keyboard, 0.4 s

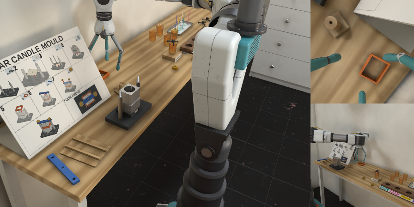R -170 640 1140, 1 100 -1, -90 1 43, 98, tips 0 -56 200, 48 28 200, -48 27 200. Base. Camera 718, 4 59 81, 100 -6 0

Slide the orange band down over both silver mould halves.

> a18 f20 w12
